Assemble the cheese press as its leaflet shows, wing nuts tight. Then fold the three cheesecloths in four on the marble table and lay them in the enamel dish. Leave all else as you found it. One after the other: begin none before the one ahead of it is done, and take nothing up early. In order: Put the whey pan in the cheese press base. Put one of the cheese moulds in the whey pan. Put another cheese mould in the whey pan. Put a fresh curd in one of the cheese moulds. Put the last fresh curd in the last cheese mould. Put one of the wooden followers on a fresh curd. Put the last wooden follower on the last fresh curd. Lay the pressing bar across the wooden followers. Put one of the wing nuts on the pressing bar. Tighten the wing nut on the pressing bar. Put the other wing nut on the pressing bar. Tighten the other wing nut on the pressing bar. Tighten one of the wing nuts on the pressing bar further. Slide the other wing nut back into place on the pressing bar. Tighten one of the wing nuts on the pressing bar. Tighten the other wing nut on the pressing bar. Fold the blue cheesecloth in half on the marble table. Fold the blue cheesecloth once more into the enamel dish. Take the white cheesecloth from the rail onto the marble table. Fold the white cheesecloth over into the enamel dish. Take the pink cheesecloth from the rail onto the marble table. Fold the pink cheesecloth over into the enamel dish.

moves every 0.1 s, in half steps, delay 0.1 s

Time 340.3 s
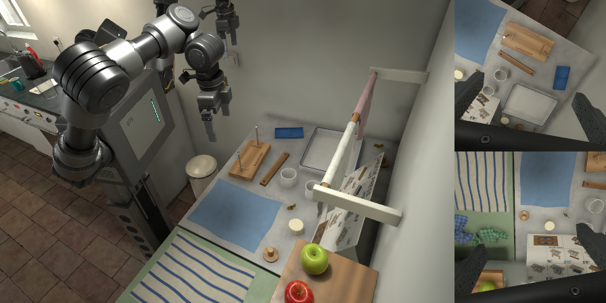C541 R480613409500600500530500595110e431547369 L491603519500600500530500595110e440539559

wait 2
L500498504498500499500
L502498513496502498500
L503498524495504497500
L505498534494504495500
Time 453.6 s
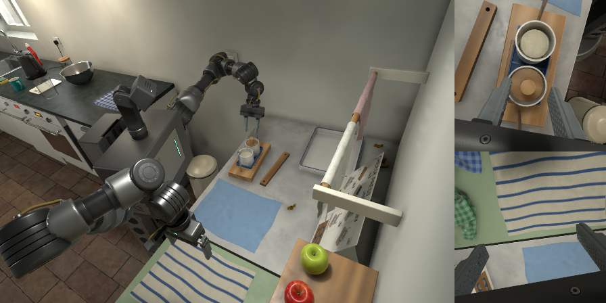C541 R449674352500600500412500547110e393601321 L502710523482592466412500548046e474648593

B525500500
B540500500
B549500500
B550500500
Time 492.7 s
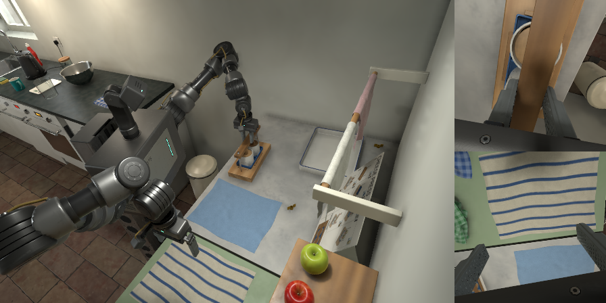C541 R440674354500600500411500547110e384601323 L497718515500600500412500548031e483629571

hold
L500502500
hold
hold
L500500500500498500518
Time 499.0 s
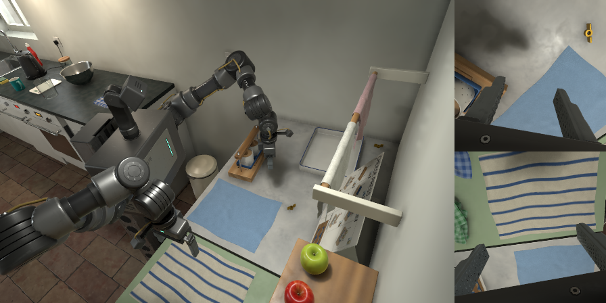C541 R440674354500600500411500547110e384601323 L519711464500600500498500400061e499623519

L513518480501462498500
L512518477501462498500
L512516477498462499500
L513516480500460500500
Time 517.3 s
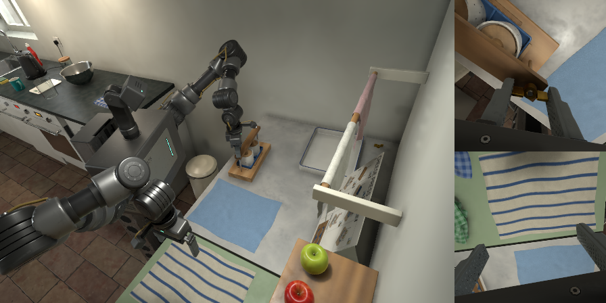C541 R440674354500600500411500547110e384601323 L485714491500600500488500401041e492620547

L497502501500538500500
L497502501500538500500
L497502501499536502500
L497502501499536502500
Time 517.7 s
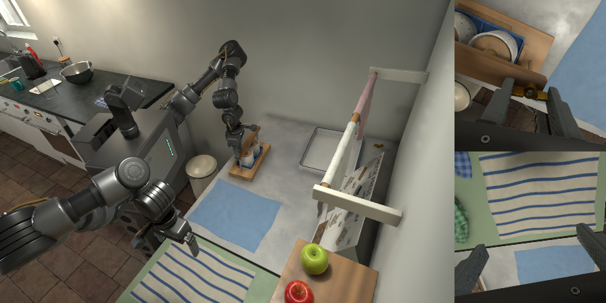C541 R440674354500600500411500547110e384601323 L485714491500600500465500406041e492620547

L497502501500536500500
L497502501500536500500e501498503
L499502502499524502500
hold
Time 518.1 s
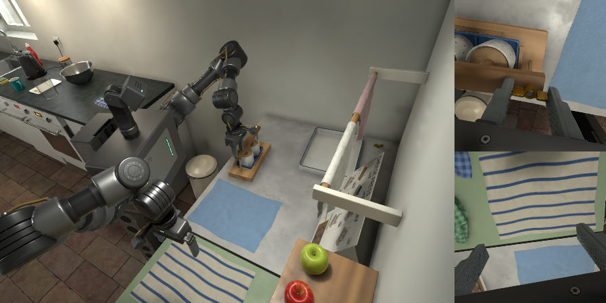C541 R440674354500600500411500547110e384601323 L485714491500600500441500419041e492620547

hold
hold
L499502502500514500500
L499502502500530500500
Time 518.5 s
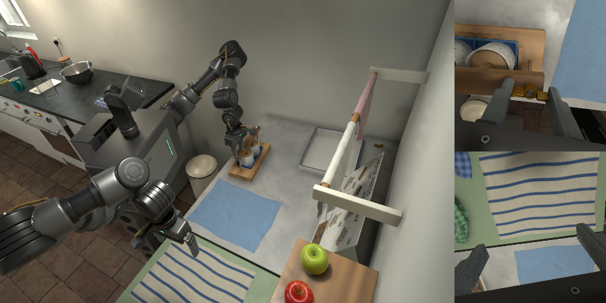C541 R440674354500600500411500547110e384601323 L485714491500600500439500421041e492620547

L499502502500538500500
L499502502500540500500
L498502504500540500500
L498502504500540500500e499500502
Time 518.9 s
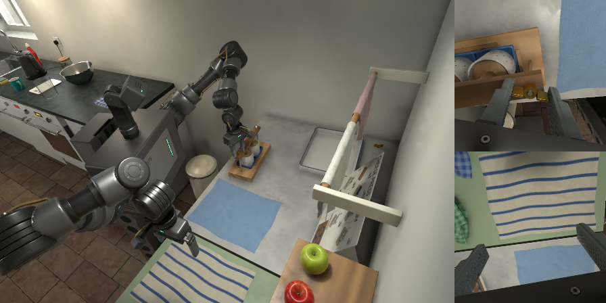C541 R440674354500600500411500547110e384601323 L485714491500600500419500442041e492621548

L498502504500540500500
L498502504500540500500
L499502502499538502500
L499502502500538500500
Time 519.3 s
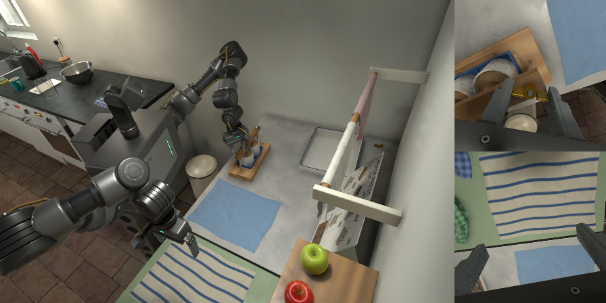C541 R440674354500600500411500547110e384601323 L485714491500600500407500463041e492621548

L499502502500540500500
L498502504500540500500e499500502
L498502504500540500500
L498502504500540500500
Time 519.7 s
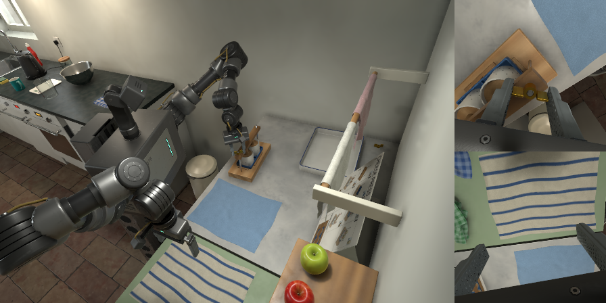C541 R440674354500600500411500547110e384601323 L485714491500600500400500493041e492621548

L499502502500540500500
L499502502500540500500
L499502502500538500500
L499502502500538500500e500500500
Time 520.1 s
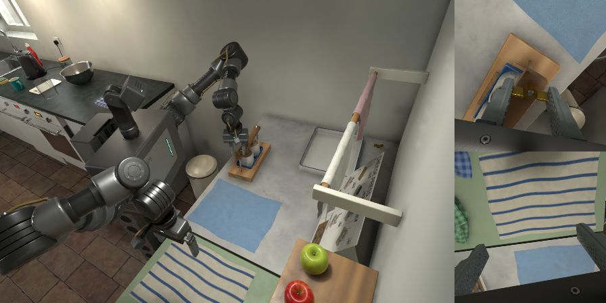C541 R440674354500600500411500547110e384601323 L485714491500600500402500520041e493622548

L499502502500540500500
L499502502500540500500
L499502502500540500500
L499502502500540500500
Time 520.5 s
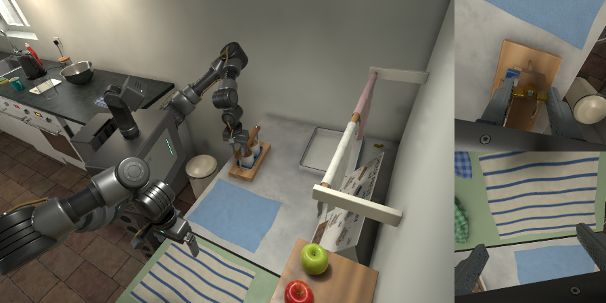C541 R440674354500600500411500547110e384601323 L484714491500600500411500546041e493623548

L499502502500540500500
L499502502500540500500e500500500
L499502502500540500500
L499502502500540500500
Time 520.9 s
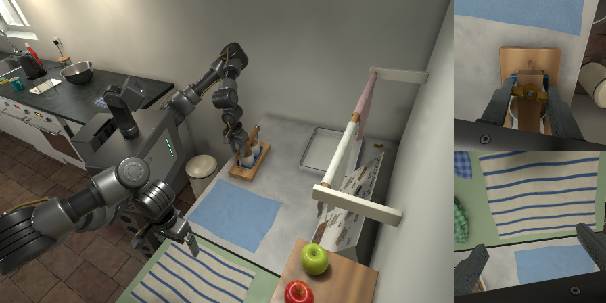C541 R440674354500600500411500547110e384601323 L484714491500600500428500569041e493623548

L499502502500538500500
L499502502500540500500
L499502502500540500500
L499502502500540500500e500500500
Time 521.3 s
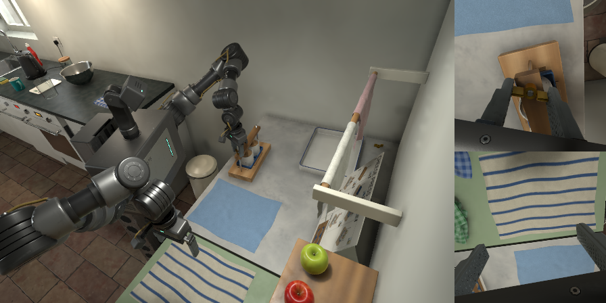C541 R440674354500600500411500547110e384601323 L484714491500600500449500586041e493624548

L499502502500538500500
L499502502500540500500
L499502502500540500500
L499502502500538500500
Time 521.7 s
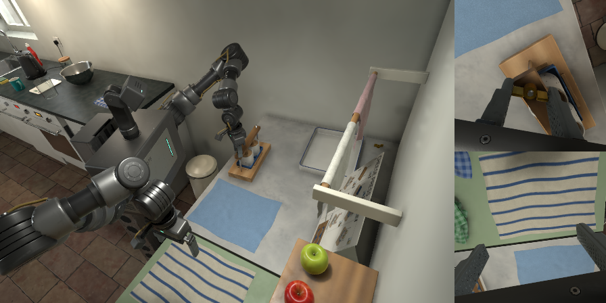C541 R440674354500600500411500547110e384601323 L484714491500600500475500597041e493624548

L499502502500538500500
L499502502500540500500e500498500
L499502502500540500500
L499502502500536500500
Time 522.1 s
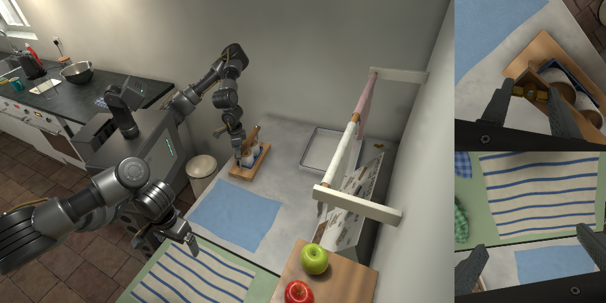C541 R440674354500600500411500547110e384601323 L484714491500600500498500600041e494624548

L499502502500524500500
hold
hold
hold
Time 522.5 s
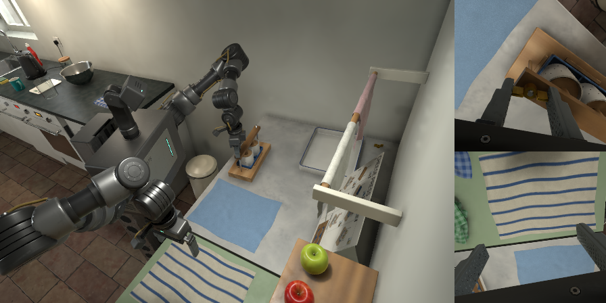C541 R440674354500600500411500547110e384601323 L484714491500600500512500599041e494624548

L499502502500500500517
hold
hold
hold
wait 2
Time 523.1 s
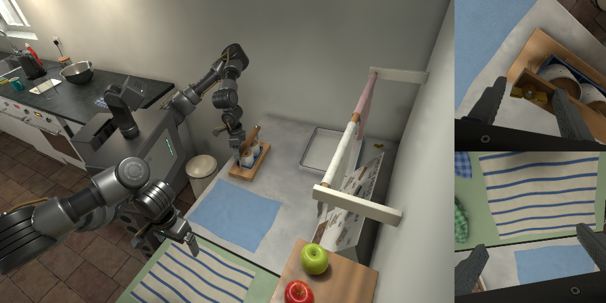C541 R440674354500600500411500547110e384601323 L484715491500600500512500599058e494624548

L501500498500476500500
L500500500500434500500
L500500500500402500500e497494501
L500500500500390500500
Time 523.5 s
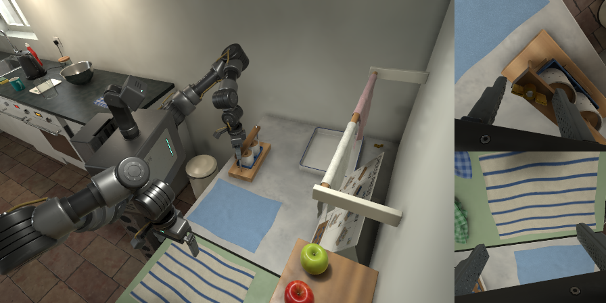C541 R440674354500600500411500547110e384601323 L484715491500600500484500599058e494624548

L500498500500386500500e496490500
L500498500500386500500
L500500500500386500500
L500502500500388500500e496494498
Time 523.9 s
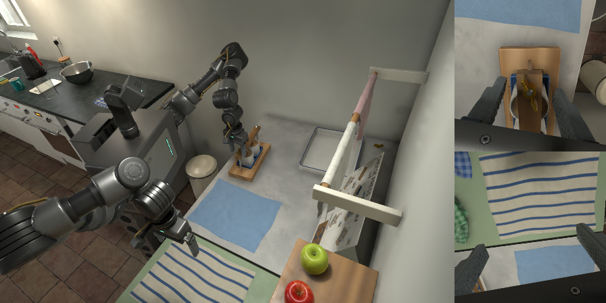C541 R440674354500600500411500547110e384601323 L484714491500600500414500551058e493623548

L500500500500386500500
L500498500500386500500
L500498500500386500500e496492498
L500500500500388500500
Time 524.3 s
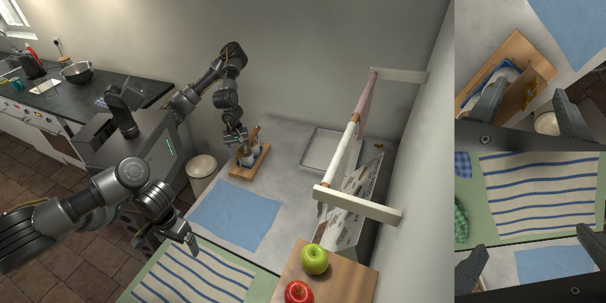C541 R440674354500600500411500547110e384601323 L484714491500600500403500475058e492622548

L500500500502386501500
L499500502502388501500e497494496
L500500500500388500500
L500500500500388500500
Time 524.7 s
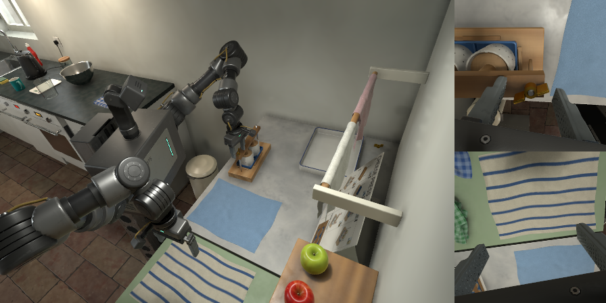C541 R440674354500600500411500547110e384601323 L485714491500600500449500414058e492620547

L500500500500410500500e496494498
L500500500500452500500
hold
hold
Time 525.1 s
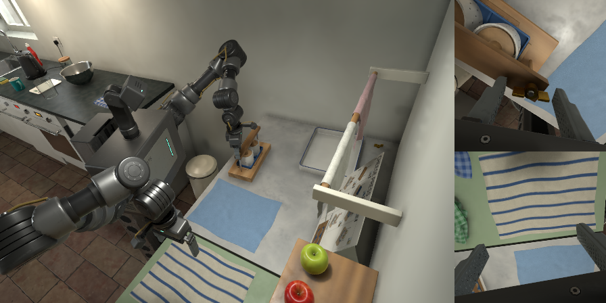C541 R440674354500600500411500547110e384601323 L484714491500600500488500401058e491619547

L499500502500500500488
hold
L500500500
hold
hold
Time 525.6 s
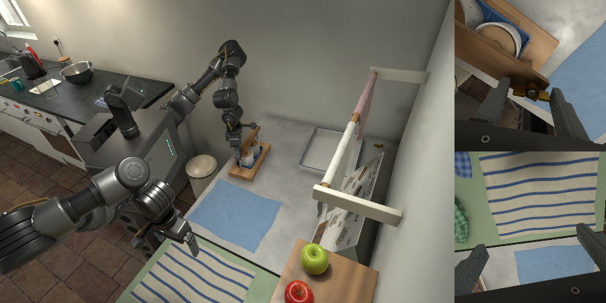C541 R440674354500600500411500547110e384601323 L484714491500600500488500401046e491619547

hold
L500500500500502500497
hold
L500500500500500500491
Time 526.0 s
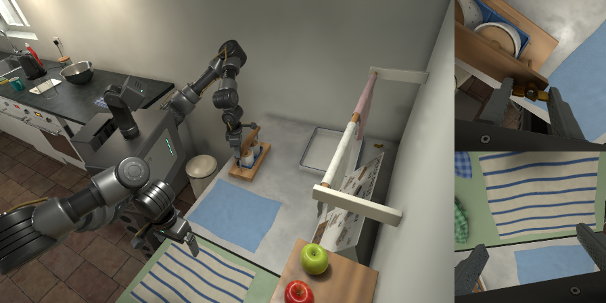C541 R440674354500600500411500547110e384601323 L484714491500600500487500401043e491620547

hold
L499500502
hold
hold
L499500502500500500504
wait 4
L499500502500528500500
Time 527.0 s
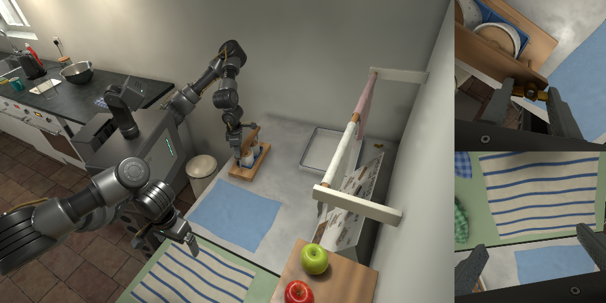C541 R440674354500600500411500547110e384601323 L484714491500600499488499401041e491620547

L499500502500558500500
L499500502500574500500
L499500502500576500500e501500498
L499500502500576500500
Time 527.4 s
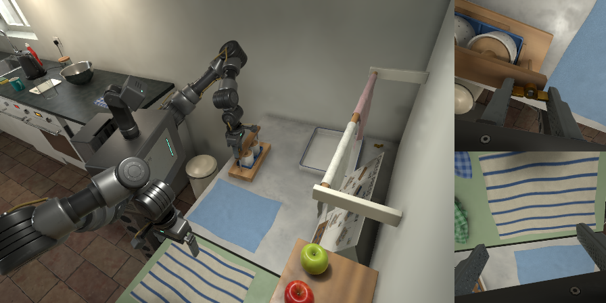C541 R440674354500600500411500547110e384601323 L484714491500600500452500412041e492620547

L499500502500574500500
L499500502500576500500
L499500502500576500500
L499500502500576500500e499500502
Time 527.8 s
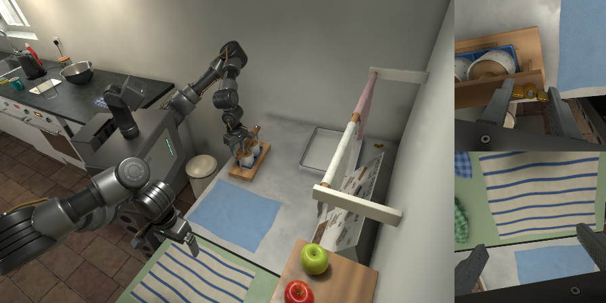C541 R440674354500600500411500547110e384601323 L484715491500600500414500449041e493621547

L499500502500574500500
L499500502500574500500
L499498502498574499500
L499498502498574499500e501502503
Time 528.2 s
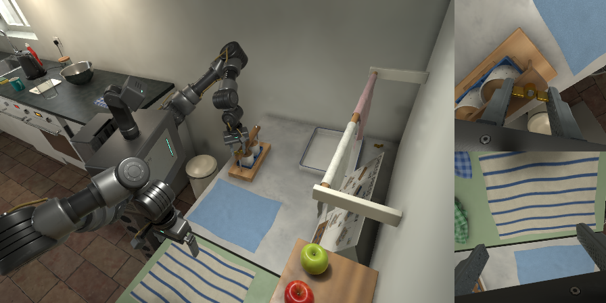C541 R440674354500600500411500547110e384601323 L485715491500600500400500498041e493622548

L499498502500576500500
L500498500500576500500
L500498500500576500500e499502502
L500498500500576500500
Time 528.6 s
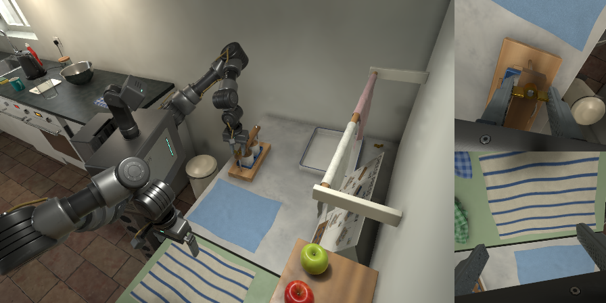C541 R440674354500600500411500547110e384601323 L484715491500600500413500548041e493623548

L500498500500574500500
L500498500500576500500e502502501
L499498502500576500500
L499498502500576500500
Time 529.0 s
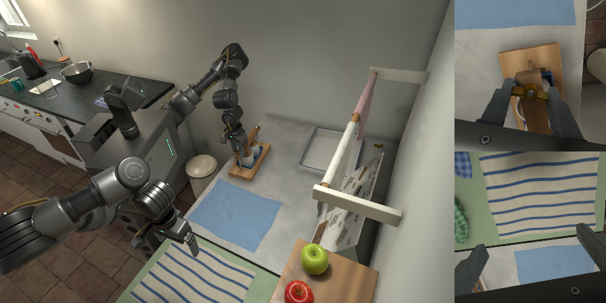C541 R440674354500600500411500547110e384601323 L484715491500600500449500586041e493623548

L499498502499574502500e498502504
L499498502499574502500
L499498502500570500500
L500498500500546500500
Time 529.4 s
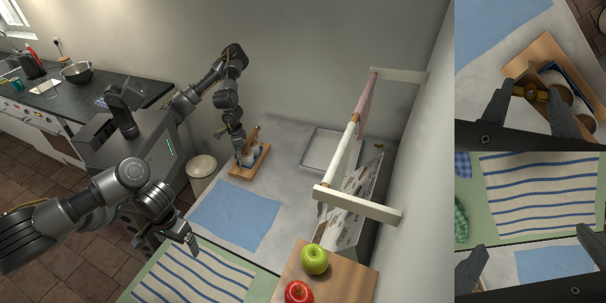C541 R440674354500600500411500547110e384601323 L484715491500600500498500600041e494624548

L500498500500518500500
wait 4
L499496502
hold
hold
L499496502500500500517
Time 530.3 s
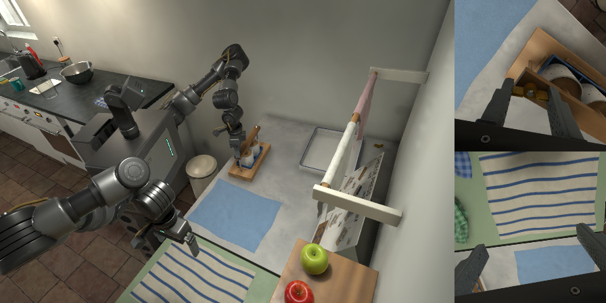C541 R440674354500600500411500547110e384601323 L484715491500600500512500599041e494624548

hold
hold
hold
L501500498500476500500
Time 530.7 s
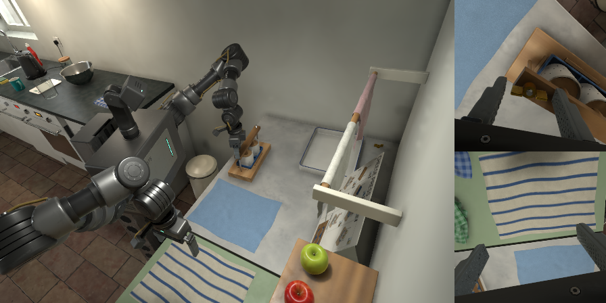C541 R440674354500600500411500547110e384601323 L484714491500600500512500599058e494624548

L501500498500436500500e498494499
L500500500500402500500
L500500500500388500500
L499500502500386500500e496492500
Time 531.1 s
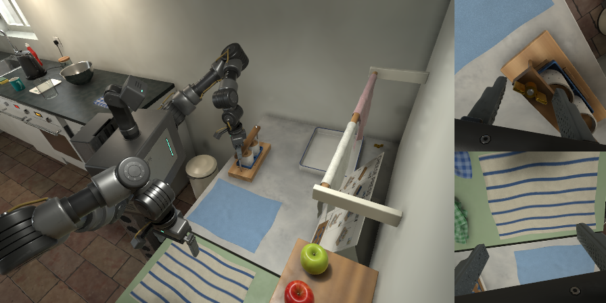C541 R440674354500600500411500547110e384601323 L484714491500600500475500597058e493623548

L500500500500388500500
L500500500500386500500
L500500500500386500500e496494498
L499500502500386500500
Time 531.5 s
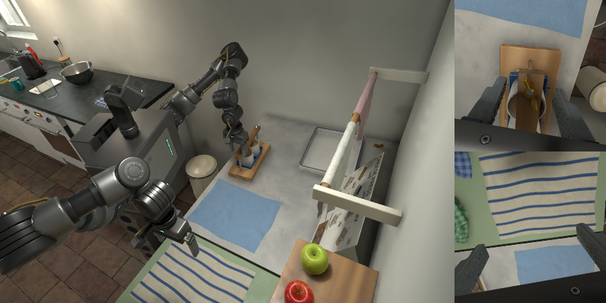C541 R440674354500600500411500547110e384601323 L484714491500600500409500542058e493622548

L500500500500388500500
L500500500500388500500e497494496
L500500500502388501500
L500498500502388501500
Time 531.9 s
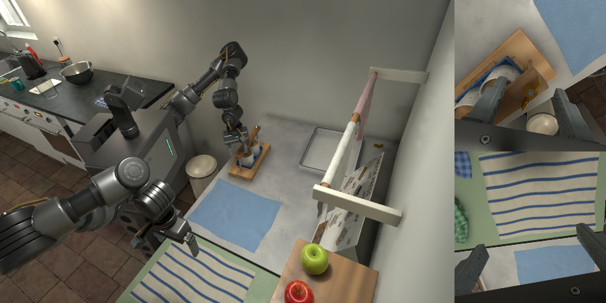C541 R440674354500600500411500547110e384601323 L485714491500600500406500465058e492621548

L498500499500386500500e496494498
L500500500500386500500
L499500502500388500500
L499498502500412500500e495492497
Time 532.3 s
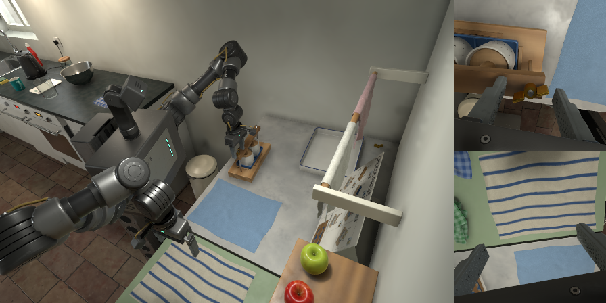C541 R440674354500600500411500547110e384601323 L484714491500600500458499409058e492620548

L500500500500452500500
hold
hold
L500500500500502500488
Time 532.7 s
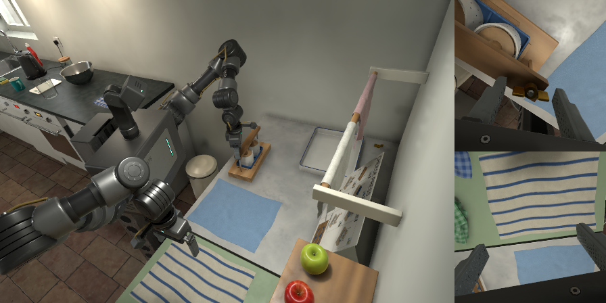C541 R440674354500600500411500547110e384601323 L484714491500600500488500401058e491619547

hold
hold
hold
L500500500500500500497
